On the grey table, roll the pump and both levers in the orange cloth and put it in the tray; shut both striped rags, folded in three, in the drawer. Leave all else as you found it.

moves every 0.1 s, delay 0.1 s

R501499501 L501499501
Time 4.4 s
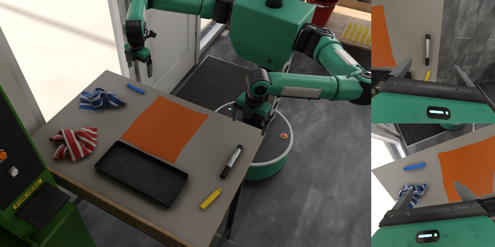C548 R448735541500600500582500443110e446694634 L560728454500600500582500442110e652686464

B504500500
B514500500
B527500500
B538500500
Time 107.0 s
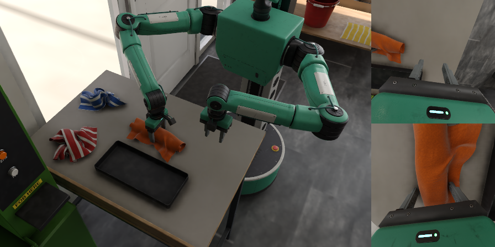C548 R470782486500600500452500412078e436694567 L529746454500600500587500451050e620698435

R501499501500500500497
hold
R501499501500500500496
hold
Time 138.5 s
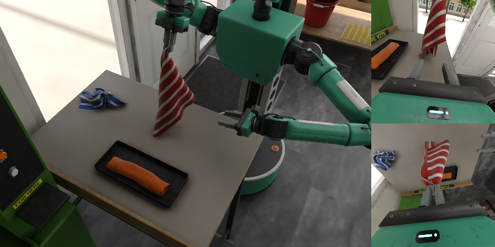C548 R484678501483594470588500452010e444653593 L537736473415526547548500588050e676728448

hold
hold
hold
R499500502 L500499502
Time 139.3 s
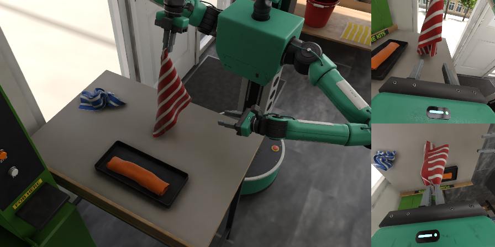C548 R484678501484594470588500452010e444653593 L537736473415526547548500588050e676727448

hold
hold
hold
hold
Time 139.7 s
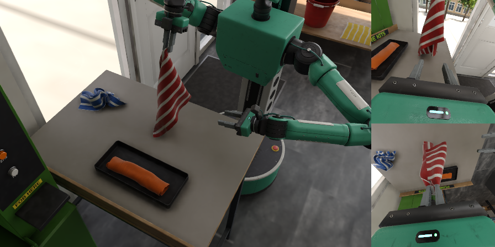C548 R484678501483594470588500452010e444653593 L537736473415526547548500588050e676727448

hold
hold
hold
hold
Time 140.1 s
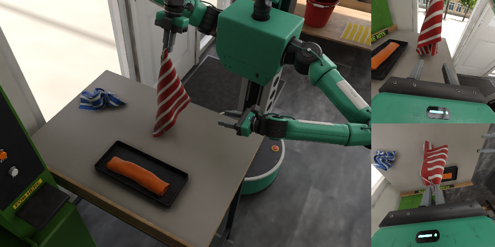C548 R484678501483594470588500452010e444653593 L537736473415526547548500588050e676727448

hold
hold
hold
hold
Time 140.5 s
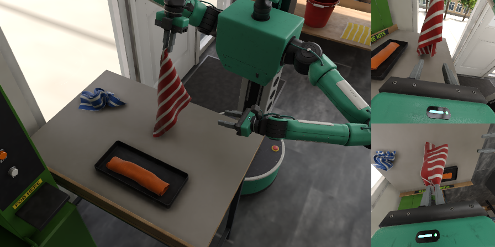C548 R484678501483594470588500452010e444653593 L537736473415526547548500588050e676727448

hold
hold
hold
hold
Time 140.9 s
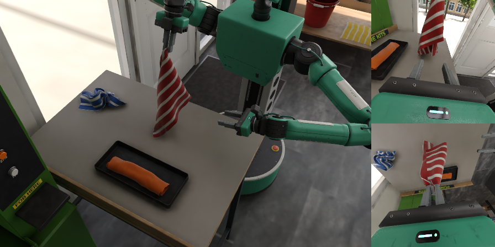C548 R484678501483594470588500452010e444653593 L537736473415526547548500588050e676727448

hold
hold
hold
hold
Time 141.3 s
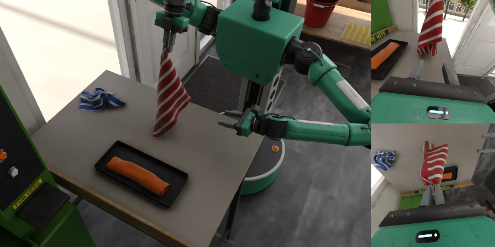C548 R484678501483594470588500452010e444653593 L537736473415526547548500588050e676727448

hold
hold
hold
hold
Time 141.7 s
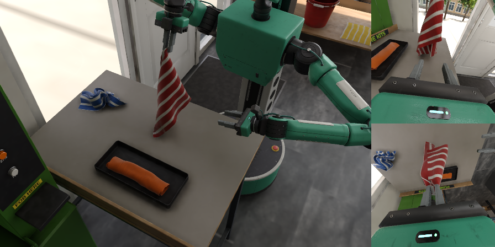C548 R484678501483594470588500452010e444653593 L537736473415526547548500588050e676727448

hold
hold
hold
hold
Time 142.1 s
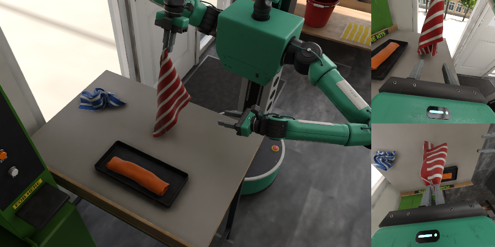C548 R484678501483594470588500452010e444653593 L537736473415526547548500588050e676727448

R500499501499503499500
R500498501499507498500
R500498502498509497500
R501498502498510497500
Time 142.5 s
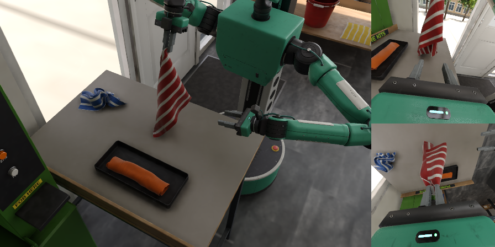C548 R484678501483594471584498446010e444653593 L537736473415526547548500588050e676727448

R500498502498511497500
R500498501498511497500
R500498501497512496500
R500498501497514496500e502496502
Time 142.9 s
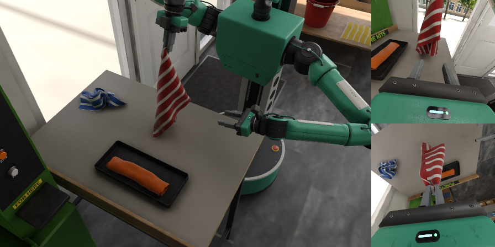C548 R484677501483594470574492433010e445652593 L537736473415526547548500588050e676727448

R500498502497515495500
R501498502497515495500
R500498502497516495500
R500498501497516495500
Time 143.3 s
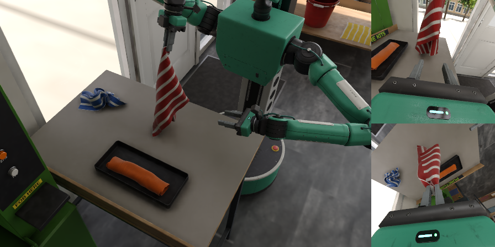C548 R484677501483594470557484419010e446651595 L537736473415526547548500588050e676727448

R500497501497517495500e503495501
R501497501497518494500
R501497502497518494500
R500498501497517495500
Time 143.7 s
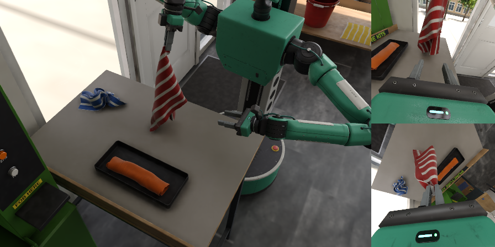C548 R484676501484594471532477408010e447649595 L537736473415526547548500588050e676727448

R500498501496517495500
R500497501496518494500e504495503
R500497502497518494500
R501497502497518495500
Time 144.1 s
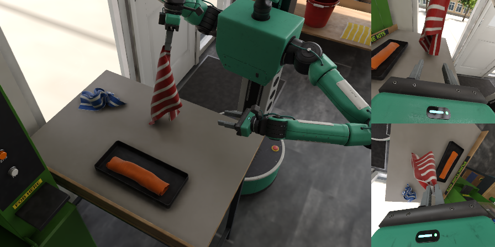C548 R484675501484594470505471404010e448647597 L537736473415526547548500588050e676727448

R500498501496517495500
R500498501496517495500
R500498502497518494500
R500497502497518494500e504494501
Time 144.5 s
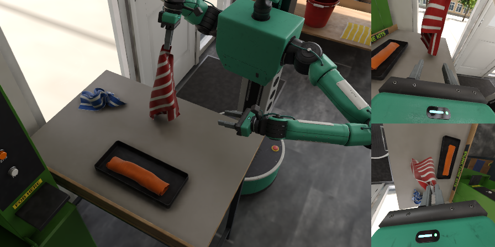C548 R484675501483594470481467408010e449646597 L537736473415526547548500588050e676727448

R500497501497517494500
R501498502497517495500
R501498502497518495500
R500498501496518495500
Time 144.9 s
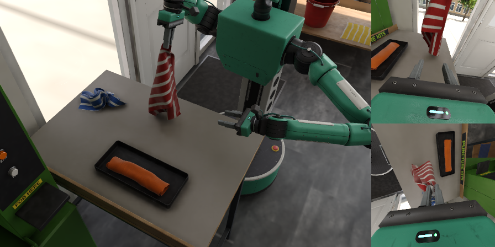C548 R484674501483594471451466419009e451644598 L537736473415526547548500588050e676727449

R500497501496517494500
R500497502497517494500e505495502
R500497502497518495500
R501498501497518495500
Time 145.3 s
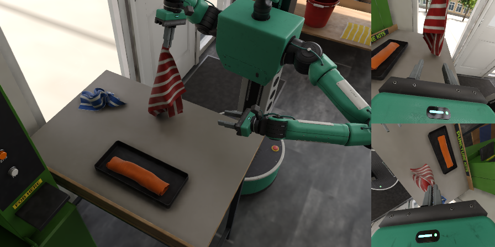C548 R484673501484594471429468437003e453642600 L537736473415526547548500588050e676727448

R500498501497518494500
R500498501496518494500
R500498502496518495500
R500497502497517495500e505494502
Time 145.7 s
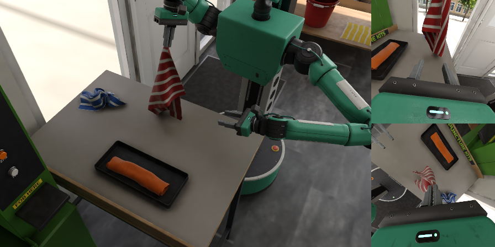C548 R484673501483594470413472460003e454640601 L537736473415526547548500588050e676727448

R500497502497517494500
R501497501497518494500
R500498501497518495500
R500498501497517495500
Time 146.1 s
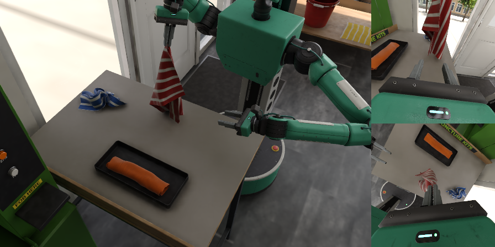C548 R484672501484594471403479486003e456638602 L537736473415526547548500588050e676727448

R501498502496517495500
R501497502497516495500
R500498502497515495500e506495501
R500498501497515495500
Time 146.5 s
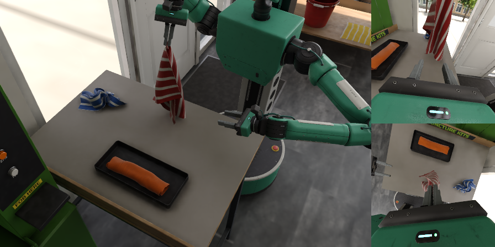C548 R484671501483594470401485508003e457637602 L537736473415526547548500588050e676727448

R500498501497514496500
R500498501498513496500
R500498502498512496500
R500498502498511497500
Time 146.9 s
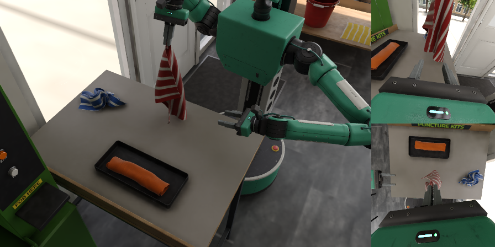C548 R484671501484594471405493531003e459635604 L537736473415526547548500588050e676727448

R500498502498509497500
R500498501498508497500
R500499501498508498500
R500499501499507498500
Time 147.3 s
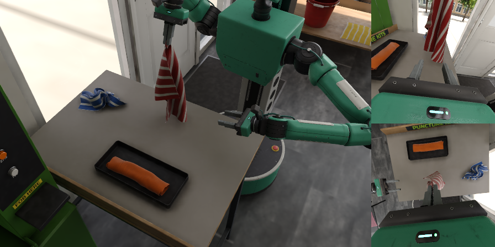C548 R484670501484594470410498544003e460634604 L537736473415526547548500588050e676727448

Re497502496
hold
hold
hold
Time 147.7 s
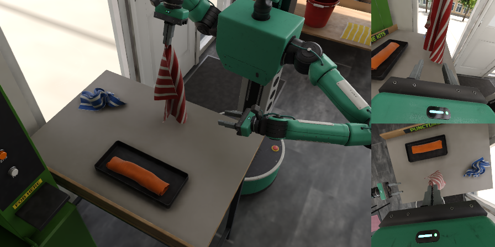C548 R484670501484594471412500548003e459634604 L537736473415526547548500588050e676727448

R501499502
hold
hold
hold
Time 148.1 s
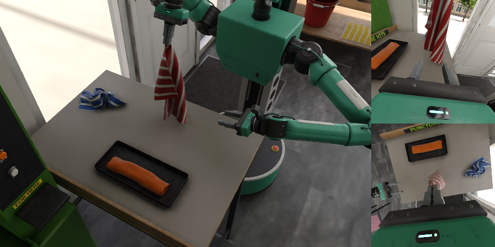C548 R484670501484594471412500548003e459634604 L537736473415526547548500588050e676727448

hold
L499499502
L494496504499498500500
L488492507499496500500
L481489509498494501500
L477487510498492501497
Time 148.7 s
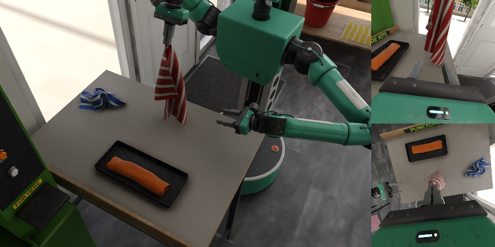C548 R484670501484594471412500548003e459634604 L533734475414526543545501589050e672725446

L475486511498492500500e476470485
L475485511498492500500
L477485511497492501500e474466488
Re500501497 L480487511498493501500e474488491
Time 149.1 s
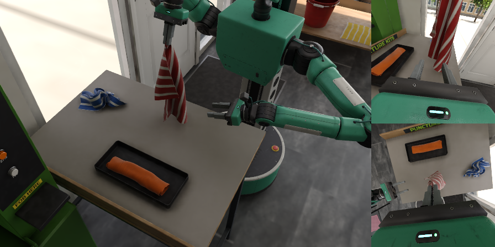C548 R484670501484594471412500548003e459634604 L522728479409527532534504594047e662711440

L481488510498494500500
L478488510498493500500
L474485510498491501500
L474485511498490501500
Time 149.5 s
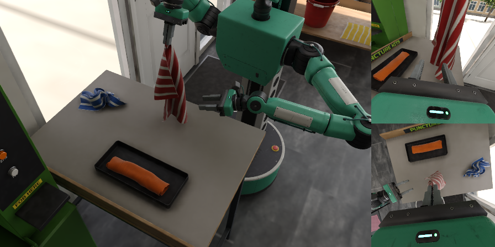C548 R484670501484594471412500548003e459635604 L513723483406527522525508597047e648717437

L477486510498491501500e460513496
L481488508498493501500
L485490507498495501500
L491493505499497501500
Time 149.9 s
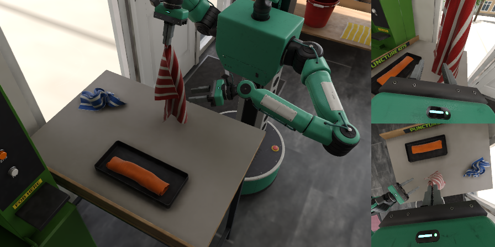C548 R484670501484594471412500548003e459635604 L504718487404527511514510598047e636721435

hold
hold
hold
hold
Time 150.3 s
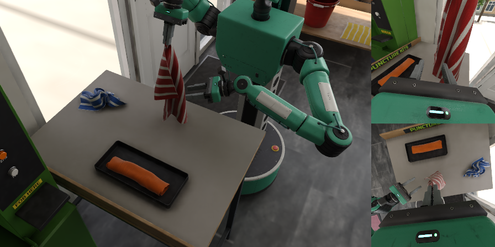C548 R484670501484594471412500548003e459635604 L502717488404526508512511599047e632722435

L501500501
hold
L501500500
hold
hold
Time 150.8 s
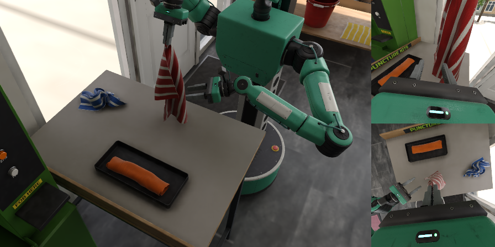C548 R484670501484594471412500548003e459635604 L502717487404526508512511599047e632722435

L495501502500500500496
L488503503500500500493
L482505504
L480506503
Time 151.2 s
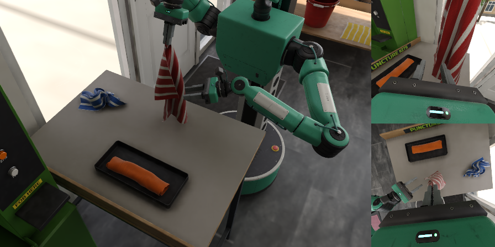C548 R484670501484594471412500548003e459635604 L497719488404526509512511599040e627724436

L479507503e478503502
L480506503500500500496e478503503
L483504503e483503502
L488504503e488506502
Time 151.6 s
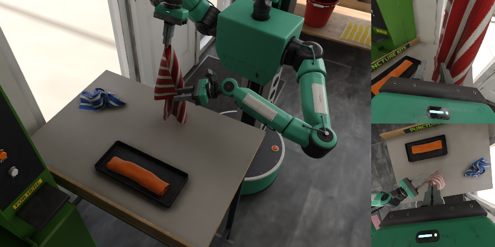C548 R484670501484594471412500548003e459635604 L489721489404527509512511599036e620725436

L494502502
hold
hold
L501499501
L501499501500500500486
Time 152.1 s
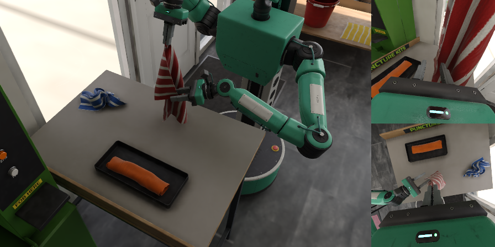C548 R484670501484594471412500548003e459635604 L487722489404526509512511599036e617727437

hold
hold
hold
L501499501500500500478
